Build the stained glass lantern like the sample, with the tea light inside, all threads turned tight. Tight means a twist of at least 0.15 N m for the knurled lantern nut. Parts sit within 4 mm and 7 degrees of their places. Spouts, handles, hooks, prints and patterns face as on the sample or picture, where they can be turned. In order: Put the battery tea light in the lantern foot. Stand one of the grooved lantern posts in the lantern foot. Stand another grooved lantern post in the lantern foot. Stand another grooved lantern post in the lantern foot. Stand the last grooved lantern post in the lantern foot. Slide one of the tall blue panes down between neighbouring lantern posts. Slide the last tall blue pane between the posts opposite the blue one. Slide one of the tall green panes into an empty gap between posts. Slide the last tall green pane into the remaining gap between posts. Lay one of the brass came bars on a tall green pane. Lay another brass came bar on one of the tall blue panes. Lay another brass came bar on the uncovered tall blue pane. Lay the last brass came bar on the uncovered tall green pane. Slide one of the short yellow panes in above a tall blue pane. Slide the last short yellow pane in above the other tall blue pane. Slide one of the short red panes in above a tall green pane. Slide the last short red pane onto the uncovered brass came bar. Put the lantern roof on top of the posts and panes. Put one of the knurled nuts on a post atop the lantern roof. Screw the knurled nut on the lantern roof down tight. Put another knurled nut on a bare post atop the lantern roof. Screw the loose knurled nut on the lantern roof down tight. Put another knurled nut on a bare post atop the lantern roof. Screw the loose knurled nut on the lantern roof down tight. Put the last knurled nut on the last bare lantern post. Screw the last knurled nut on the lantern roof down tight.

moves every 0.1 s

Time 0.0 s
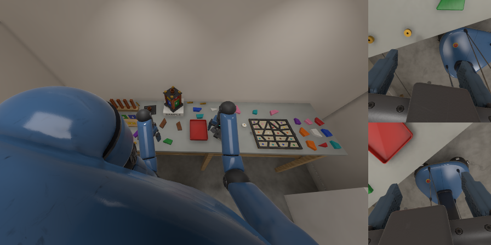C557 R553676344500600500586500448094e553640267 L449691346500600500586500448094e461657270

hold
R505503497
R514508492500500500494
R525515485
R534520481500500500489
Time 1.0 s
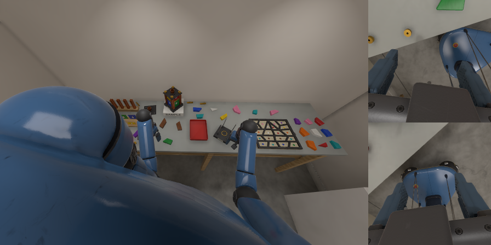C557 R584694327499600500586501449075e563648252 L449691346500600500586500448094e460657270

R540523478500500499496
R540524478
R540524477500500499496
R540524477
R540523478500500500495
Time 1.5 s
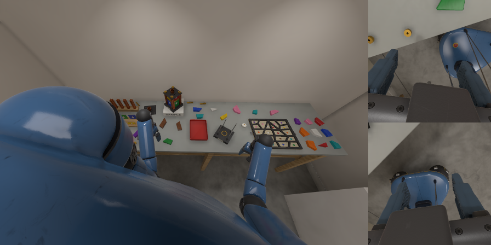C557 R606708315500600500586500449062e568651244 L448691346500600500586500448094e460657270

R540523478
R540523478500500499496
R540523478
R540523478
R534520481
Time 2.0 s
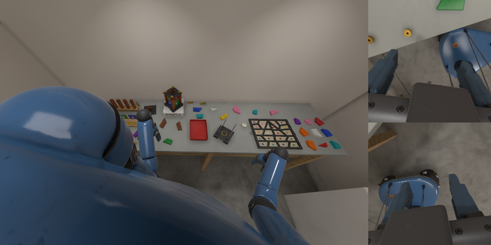C557 R628721302500600500586500449058e576650242 L449691346500600500586500448094e460657270

R526515485
R516508491
R506502497500500500497
R500500500500500500497
hold
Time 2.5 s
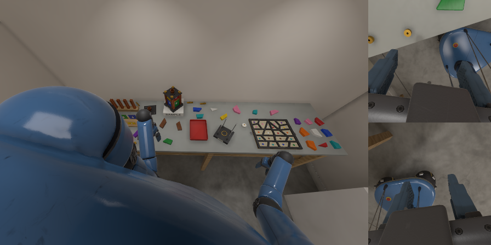C557 R634724299500600500586500449055e580648242 L449691346500600500586500448094e461657270

hold
hold
B500499501
B502495506
B506487516
B510477527
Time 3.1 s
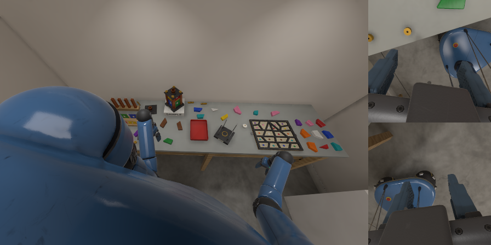C557 R634724299500600500586500449055e582648242 L449691346500600500586500448094e462657270

B513468537
B517461546
B520454555
B523449561
B525445567
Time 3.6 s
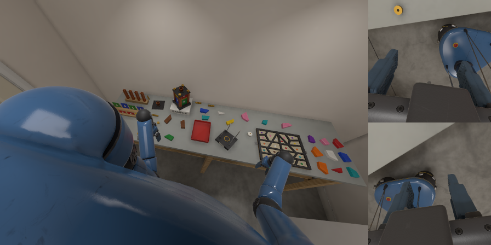C557 R634724299500600500586500449055e580648243 L449691346500600500586500448094e461657271

B527442571
B528441573
B529440574
B528440574
B527442571
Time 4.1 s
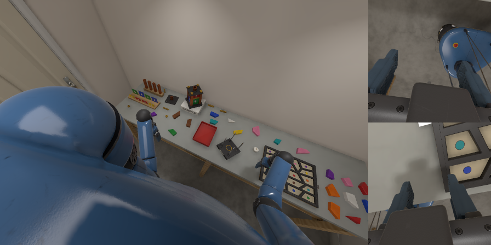C557 R634724299500600500586500449055e580648243 L448691346500600500586500448094e460657271

B525446566
B523450561
B520455555
B517462547
R499499500 B513469538
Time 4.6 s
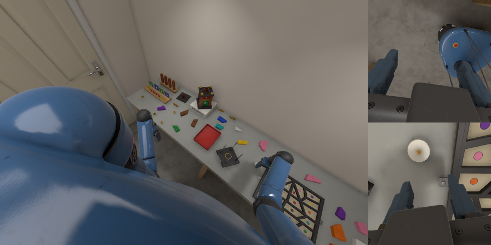C557 R633724299500600500586500449055e579648242 L448691346499600500586501448094e460657271

L498500500 B509477528
B505486517
hold
hold
hold
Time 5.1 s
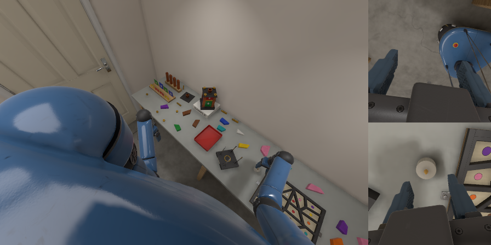C557 R633724299500600500586500449055e580648242 L448691346499600500586501448094e460657271

hold
hold
hold
R503509503 B500500500
R504517505500501500500
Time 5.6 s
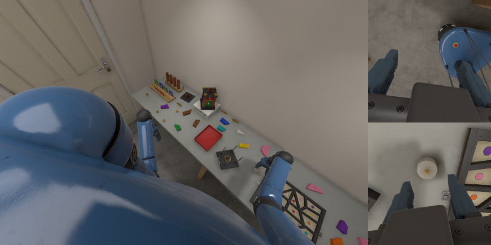C557 R634726300500600500586500449055e580648243 L448691346500600500586501448094e460657271

R502523505
R501526503
R501522501
R501515500
R500507500
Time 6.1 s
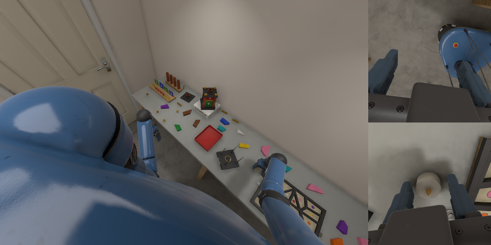C557 R635738301500600500585500448055e586644248 L449691345500600500586500448094e461657270

R500501500
hold
hold
hold
hold
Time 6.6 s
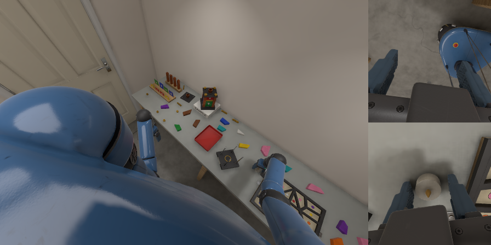C557 R635738301500600500585500448055e586644249 L449691345500600500586500448094e461657270

R500500500500500500497
R500500500500500500496
hold
hold
hold
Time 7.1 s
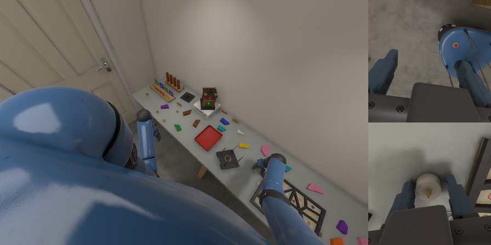C557 R635738301500600500585500448051e586643249 L449691346500600500586500448094e461657270

R500500500500500500497
hold
R500499499500500500497
R500499499
R500500500500500500497
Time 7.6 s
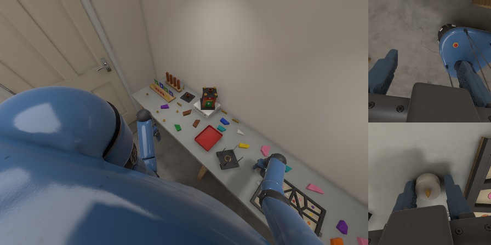C557 R635738301500600500585500448042e586644249 L448691346500600500586500448094e460657270

hold
R500500500500500500497
hold
R500500500500500500497
hold
